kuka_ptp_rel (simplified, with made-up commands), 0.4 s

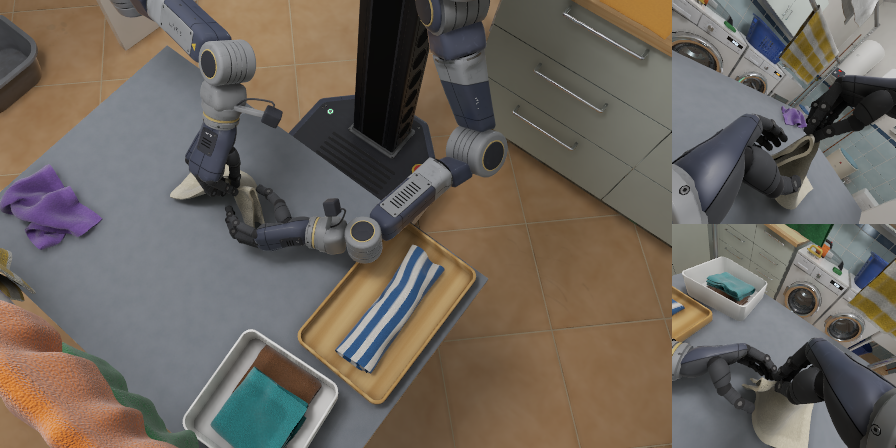R joints 9 84 -79 87 53 -83 77, 523 70 157, -6 16 -98, 100 4 -6, 0, tips 14 40 125, 22 52 126, 5 52 126, -13 47 122, -28 49 109. L joints 60 36 -72 78 114 -56 0, 515 86 96, -21 -96 -18, -98 21 0, 55, tips 15 -12 125, 21 -82 125, 4 -82 126, -12 -82 122, -28 -84 109. Torso joints 542. Base. Camera 766 494 1099, -30 -23 -93, -61 79 0

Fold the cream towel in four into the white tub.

L: GRIP(40.2)
L: SET_thumb({thumb_x 0.0, thumb_y -7.7, thumb_z 0.0})
L: SET_index({index_x 0.0, index_y 8.3, index_z 0.0})
L: SET_middle({middle_x 0.0, middle_y 9.8, middle_z 0.1})
L: SET_ring({ring_x 0.0, ring_y 8.3, ring_z 0.0})
L: SET_little({little_x -0.1, little_y 10.4, little_z 0.0})
